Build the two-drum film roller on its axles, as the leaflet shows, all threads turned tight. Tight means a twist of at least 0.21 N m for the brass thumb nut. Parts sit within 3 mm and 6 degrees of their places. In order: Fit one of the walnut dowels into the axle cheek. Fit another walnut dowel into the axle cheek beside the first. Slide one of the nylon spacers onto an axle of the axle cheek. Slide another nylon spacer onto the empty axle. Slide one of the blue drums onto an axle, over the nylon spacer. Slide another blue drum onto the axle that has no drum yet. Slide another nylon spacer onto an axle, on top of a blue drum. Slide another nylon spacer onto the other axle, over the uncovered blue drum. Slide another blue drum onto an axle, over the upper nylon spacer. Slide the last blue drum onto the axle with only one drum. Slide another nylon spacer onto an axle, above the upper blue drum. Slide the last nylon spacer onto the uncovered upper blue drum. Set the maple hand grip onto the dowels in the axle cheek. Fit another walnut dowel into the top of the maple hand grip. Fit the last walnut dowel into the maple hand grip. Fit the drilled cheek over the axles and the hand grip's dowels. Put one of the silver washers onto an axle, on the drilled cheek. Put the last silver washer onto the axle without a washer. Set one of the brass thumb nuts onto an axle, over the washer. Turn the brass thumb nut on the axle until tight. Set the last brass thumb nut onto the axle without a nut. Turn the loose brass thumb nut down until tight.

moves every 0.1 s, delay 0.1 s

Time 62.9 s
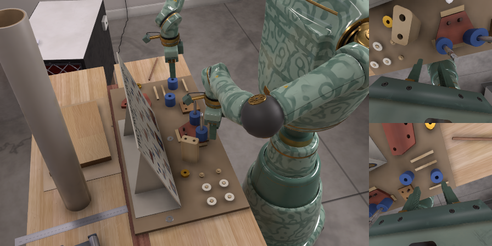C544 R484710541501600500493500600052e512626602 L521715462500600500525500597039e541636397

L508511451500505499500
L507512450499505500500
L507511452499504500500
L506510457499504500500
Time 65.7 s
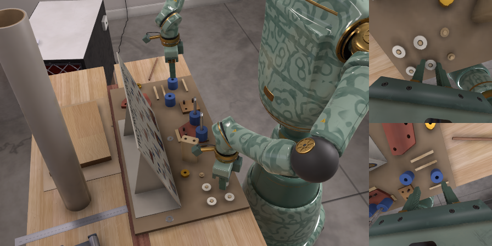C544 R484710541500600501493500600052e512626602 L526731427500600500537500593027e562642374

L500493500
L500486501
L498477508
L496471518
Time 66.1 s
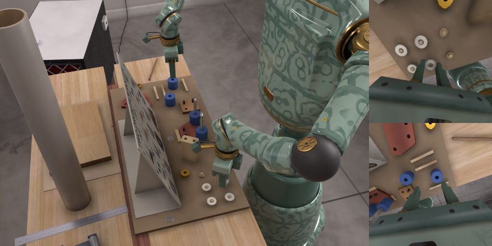C544 R484710541500600501493500600052e512626602 L526727427500600500537500593027e563641373

L492467531
L490467540500501500500
L488467545
L488467547
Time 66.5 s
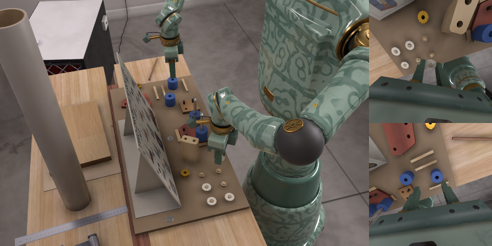C544 R484710541500600501493499600052e512626602 L522712443500600500537500593027e551632381

L488469548
L488470548
L486473548500501500500
L485477550
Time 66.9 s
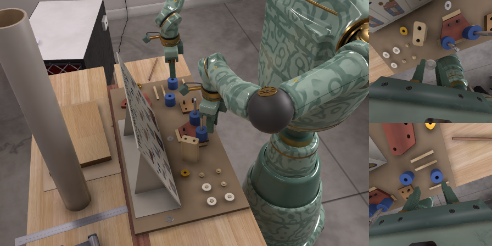C544 R484710541500600501493499600052e512626602 L517701460500600500537500593027e542626393

L483484552
L481491552501499500500
L481496549
L482499544
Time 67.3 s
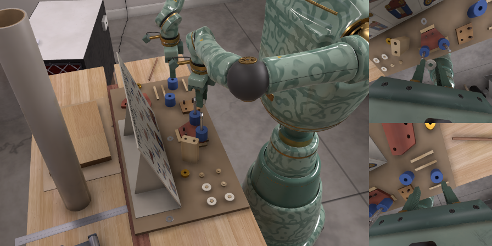C544 R484710541500600501493499600052e512626602 L509695485501600499537500593027e531622419

L487500531
L492500519
L496500509
hold
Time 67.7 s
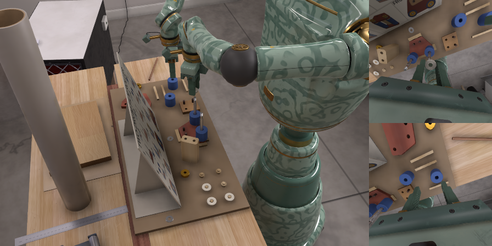C544 R484710541500600501493500600052e512626602 L505695495500600500537500593027e530623429

hold
hold
hold
L502506496
L504512493
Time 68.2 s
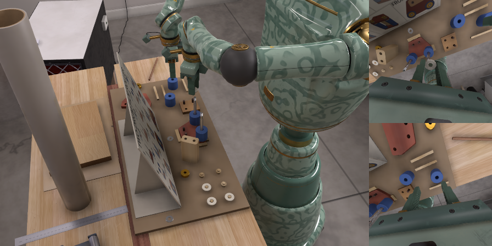C544 R484710541500600500493500600052e512626602 L505696494500600500537500593027e530624428

L503512494
L502509497
L501507500
L500507500
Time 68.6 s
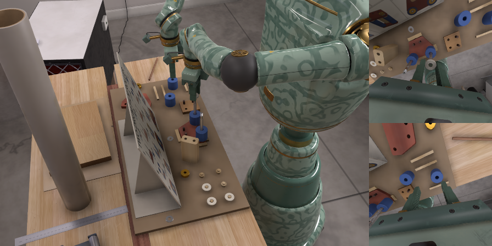C544 R484710541500600501493500600052e512626602 L506700492500600500537500593027e530626427

L500510500e501511501
L500515500
L500520500
L501525500
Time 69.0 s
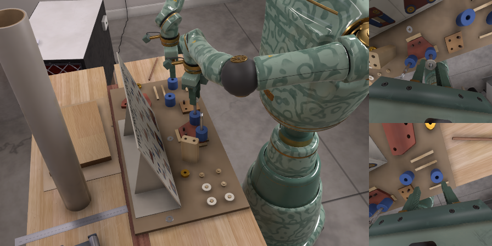C544 R484710541500600501493500600052e512626602 L506705493500600500537500593027e531630427

L501527500
L501526500
L500521499
L500515499
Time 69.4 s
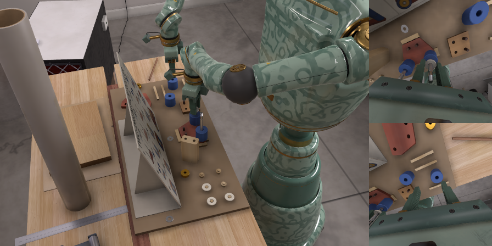C544 R484710541500600501493500600052e512626602 L506717493500600500537500593027e532639429

L501508500
hold
hold
hold
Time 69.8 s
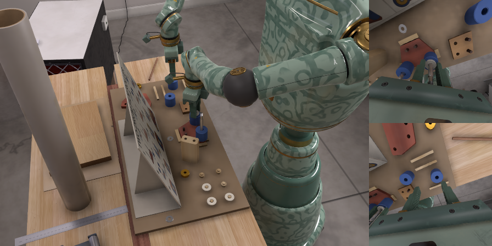C544 R484710541500600500493500600052e512626602 L506719493500600500537500593027e532640430

L500500500500500500510
L500500500500500500508
hold
hold
L501497500
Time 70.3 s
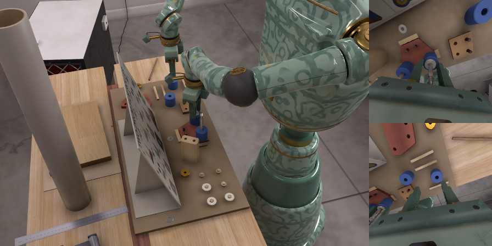C544 R484710541500600500493500600052e512626602 L506719493500600500537500593035e532640430

L501490500
L507484497500500500504
L518482492500499500500
L529485483
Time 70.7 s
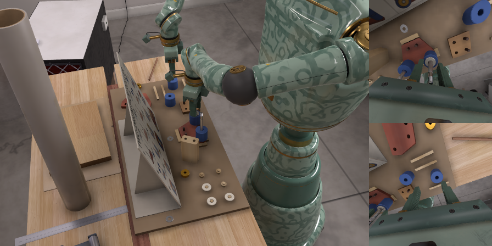C544 R484710541501600500493500600052e512626602 L507716492500600500537500593039e532637428

L535490474
L531496463
L518503453
L506508446
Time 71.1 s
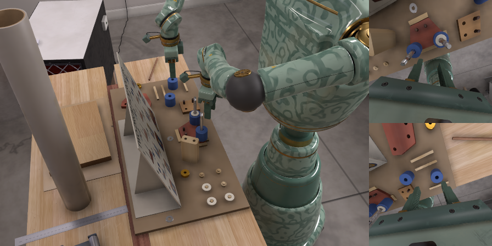C544 R484710541500600500493500600052e512626602 L519711482499600501537500593039e533632415

L499511443499500499500
L495513444
L492514445
L491513445
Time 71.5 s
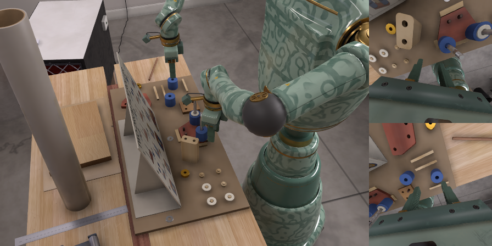C544 R484710541500600500493500600052e512626602 L519716459500600500537500593039e541633395

L490512444
L490512446
L491511449
L493508459
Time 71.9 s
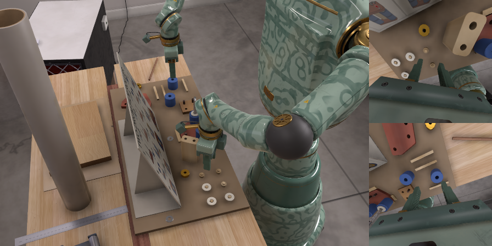C544 R484710541500600500493500600052e512626602 L514722433500600500537500593039e554636379

L496505472
L498503486
L499501494
hold
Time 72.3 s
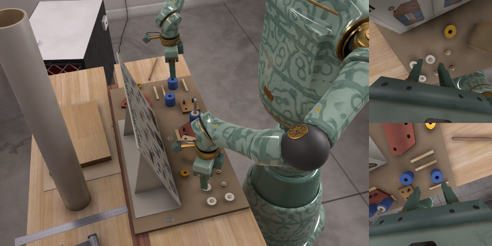C544 R484710541500600500493500600052e512626602 L512724423500600500537500593039e557636377

hold
hold
L500503502
L501508502500501500500
L501513502
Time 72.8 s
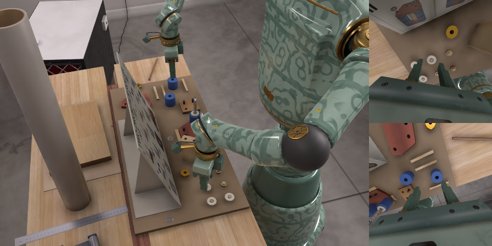C544 R484710541500600501493500600052e512626602 L512725423500600500537500593039e557637377

L501515501
L501513500
L500509500
L500505500
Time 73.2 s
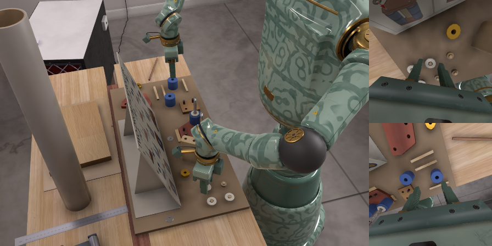C544 R484710541500600501493500600052e512626602 L512731423500600500537500593039e557641378

hold
hold
L501499500500500500461
hold
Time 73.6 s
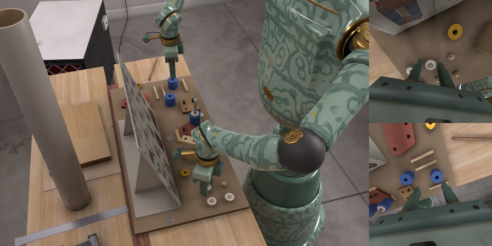C544 R484710541500600500493500600052e512626602 L512731423500600500537500593039e557641378

hold
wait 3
L500499500
L500494501
L500487502
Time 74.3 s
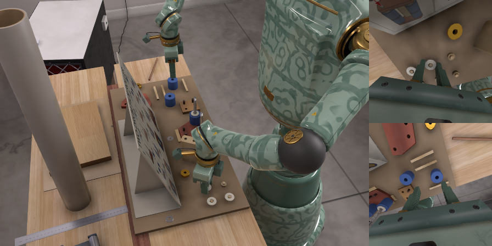C544 R484710541500600501493500600052e512626602 L512730423500600500537500593027e557640378

L500479506
L500472512
L499468524
L498467535500500500500
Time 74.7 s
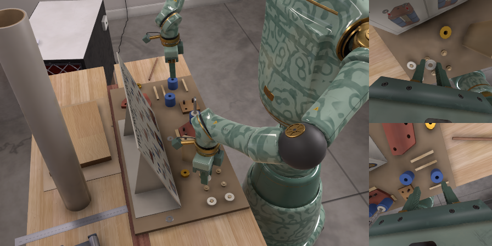C544 R484710541500600501493499600052e512626602 L512720429500600500537500593027e555634379

L497467541
L497468543
L496470543
L496472545
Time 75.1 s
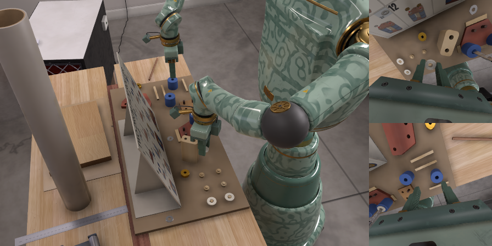C544 R484710541500600501493499600052e512626602 L511708444500600500537501593027e548628385

L496474546
L496476548
L496483545
L497489540
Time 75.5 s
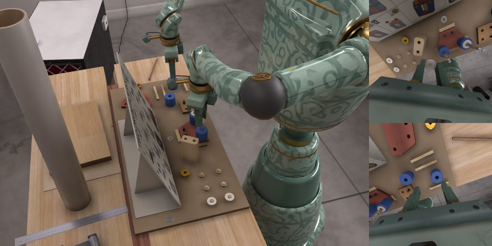C544 R484710541500600501493499600052e512626602 L509697463500600499537501593027e538621399

L498494530
L499497519
L500499509
hold
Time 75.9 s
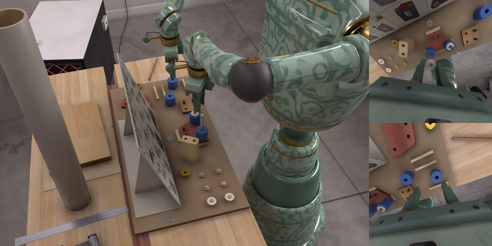C544 R484710541500600501493500600052e512626602 L508695475500600499537501593027e534619410

hold
hold
hold
L504506497
L508511494
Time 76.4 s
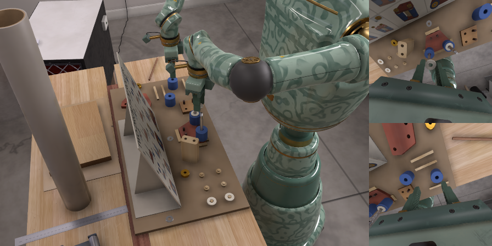C544 R484710541500600500493500600052e512626602 L509696474500600500537500593027e534620410

L507511495
L502507498
L500507500
L500508500
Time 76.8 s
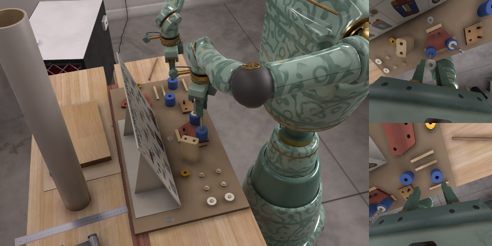C544 R484710541500600500493500600052e512626602 L511700473500600500537500593027e534622409

L501511500
L501514500
L500520500
L500525500
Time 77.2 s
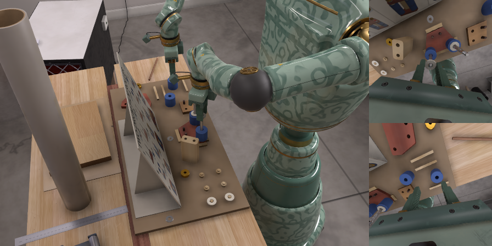C544 R484710541500600501493500600052e512626602 L511706473500600499537500593027e534627410

L500527500
L501526499
L501521500
L501515500
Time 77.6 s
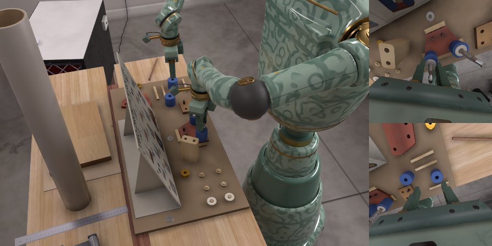C544 R484710541500600501493500600052e512626602 L511716473500600500537500593027e534633411

L500507500
hold
hold
L500500500500500500510
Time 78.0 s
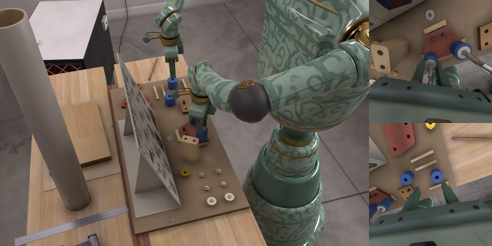C544 R484710541500600500493500600052e512626602 L511719473500600500537500593027e535636411

L500500500500500500508
L501500500
hold
R500501497 L501497500
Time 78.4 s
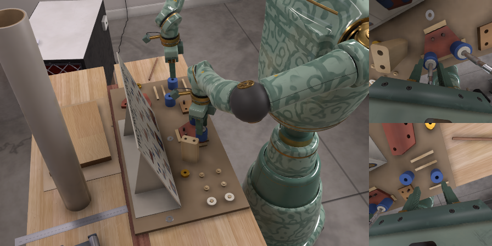C544 R484710541500600500493500600052e512626602 L511719473500600500537500593035e535636411

R499502493 L500492500
R498506485 L504487498
R497510475 L513485494
R497513467 L522488488500500500504
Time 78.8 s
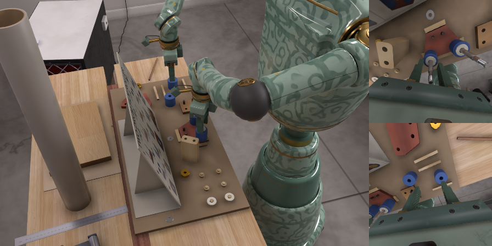C544 R483712537501600501493500600052e509627599 L512715473500600500537500593035e535633410

R497513465 L529492480
R497511470 L528497470
R498507479 L520502461
R499504489 L513507455
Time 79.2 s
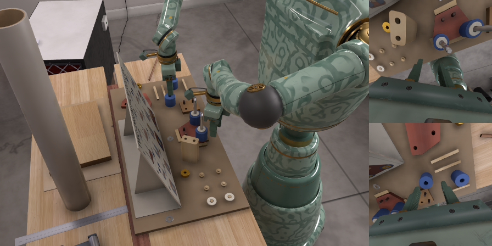C544 R482717523501600501493499600052e501632585 L523713460500600500537500593039e540629396

L510510452
L508512449
L507512450
L506512450
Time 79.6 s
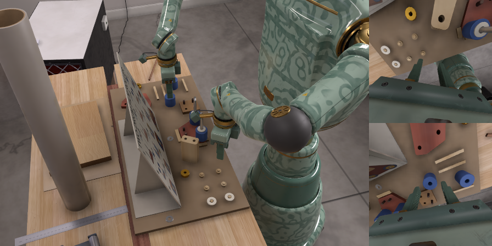C544 R482718522501600501493500600052e500632584 L526717442500600500537500593039e549630384

L506512450
L505511452
L505510457
L504508466
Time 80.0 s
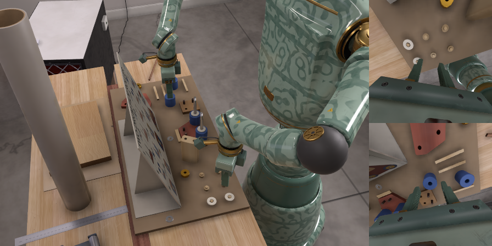C544 R482718522500600500493500600052e500632585 L528722422500600500537500593039e563632371

L503505477
L502502488
hold
hold
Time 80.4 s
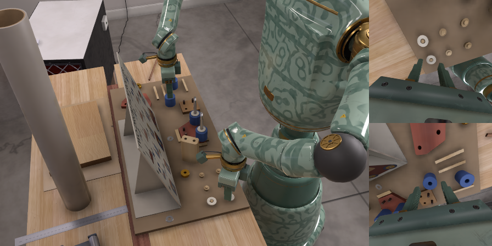C544 R482718522501600500493500600052e500632585 L529724413500600500537500593039e570632366

hold
R500505499
R500510499
R500516499
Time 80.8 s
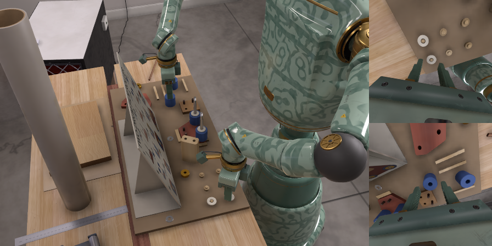C544 R481720522501600501493500600052e500633584 L529724413500600500537500593039e570632367

R500519500
R500516500499500501500
R501511500
R500505500
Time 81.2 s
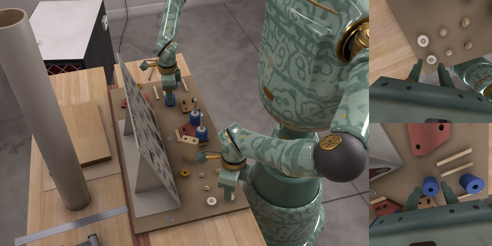C544 R481726521500600500493500600052e500637582 L529724413500600500537500593039e570632367

hold
hold
R501499500500500500460
R501499500500500500460
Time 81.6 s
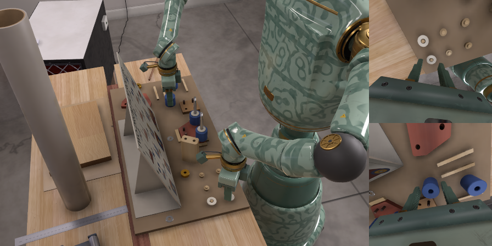C544 R481727521500600500493500600047e500637582 L529724413500600500537500593039e570632367

R500500500500500500460
R500500500500500500490
R500500501500500500490
R501500501500500500490
R501499500
R501493500
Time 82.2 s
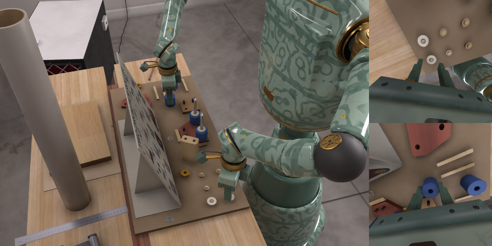C544 R481727522500600500493500600038e500637582 L529724413500600500537500593039e570632367

R500486499
R502479493
R505473485
R510470474
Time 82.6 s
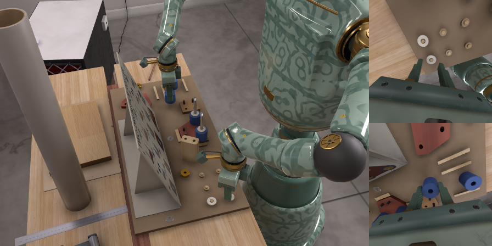C544 R482720520500600500493500600038e500635583 L529724414500600500537500593039e570632367

R514470464
R516470458
R516470456
R518471456
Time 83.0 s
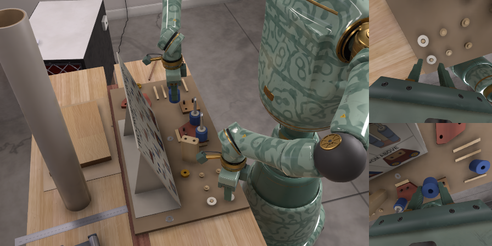C544 R488706502500600500493500600038e494629571 L529724413500600500537500593039e570632367

R519472456
R521473457
R523474458
R525477462e497494464
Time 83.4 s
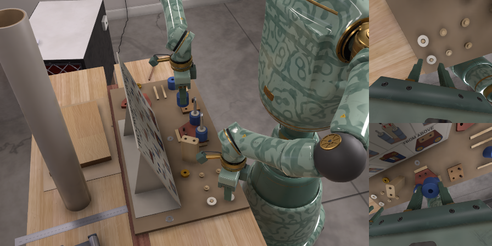C544 R497695484500600500493500600038e491624554 L529724413500600500537500593039e570632367

R524481466e499497467
R518488476
R511493485 L500499500
R506497494
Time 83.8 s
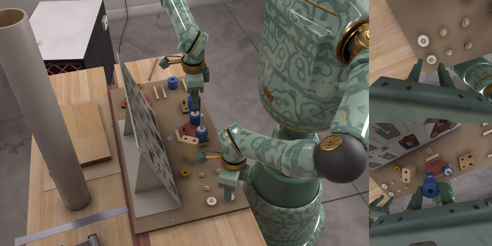C544 R505689473500600500493500600038e491623543 L529724413500600500537500593039e570632366

hold
hold
R500500500
R502501500
R509505501
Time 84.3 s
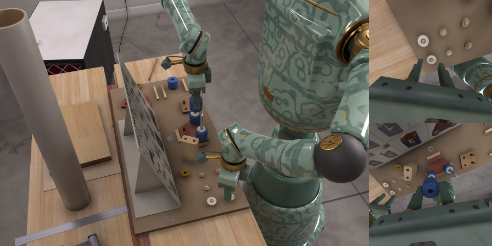C544 R505689472500600500493500600038e491623543 L529724413500600500537500593039e570632366

R515509502500500499500
R512510502
R505508501
R501506500
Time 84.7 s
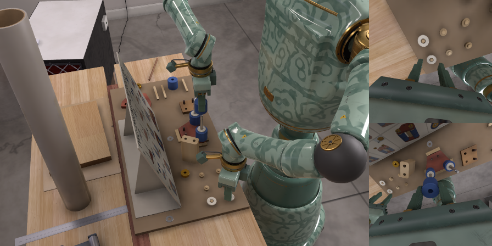C544 R509693473501600500493500600038e491626542 L529724413500600500537500593039e570632366

R500507500
R501510500
R501514501
R500519501
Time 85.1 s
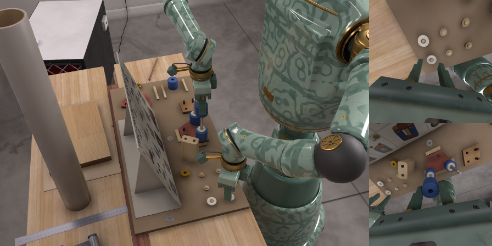C544 R510697473501600500493500600038e491628541 L529724413500600500537500593039e570632366

R500523500
R500526500
R500525500
R501520500
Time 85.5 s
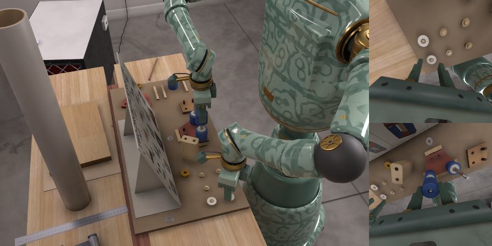C544 R509707473501600500493500600038e492635541 L529724413500600500537500593039e570632366

R501513500
R501507501
hold
hold
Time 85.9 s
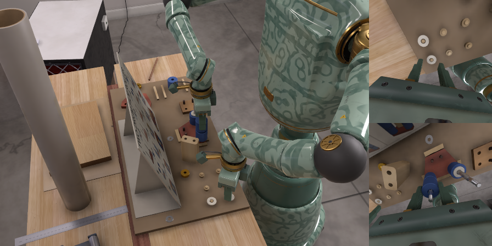C544 R509712473501600500493500600038e492637540 L529724413500600500537500593039e570632366

hold
R500500500500500500510
R500500500500500500509
hold
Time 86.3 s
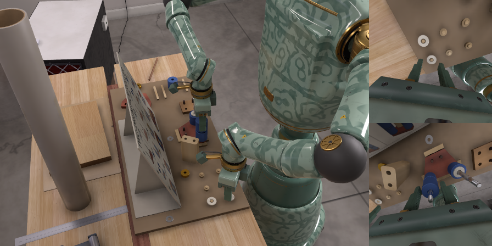C544 R509712473501600500493500600048e492637540 L529724413500600500537500593039e570632366

R501499500
R501496500
R500490500
R497484500
R494480501
